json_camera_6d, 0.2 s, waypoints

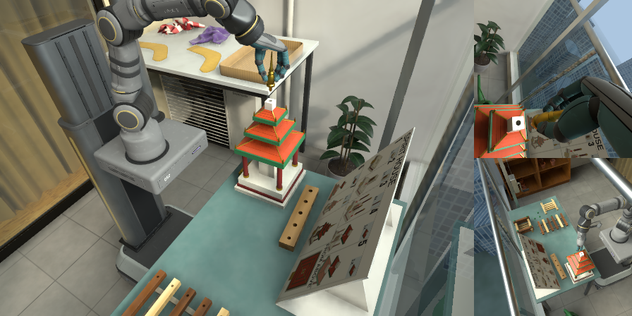R 81 -195 727, 6 75 66, 97 -20 14, 12, tips 13 25 104, 18 51 105, 4 49 105. Camera 708, -8 -75 -66
{"arm": {"position": [0.081, -0.195, 0.727], "rotation": [-0.239, -0.628, 0.740, 0.969, -0.203, 0.141], "gripper": 0.012, "thumb": [0.013, 0.025, 0.104], "index": [0.018, 0.051, 0.105], "middle": [0.004, 0.049, 0.105]}}

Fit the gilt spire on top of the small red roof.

{"arm": {"position": [0.081, -0.196, 0.742], "rotation": [-0.239, -0.630, 0.739, 0.969, -0.200, 0.144], "gripper": 0.000, "thumb": [0.014, 0.034, 0.102], "index": [0.017, 0.046, 0.104], "middle": [0.004, 0.046, 0.104]}}
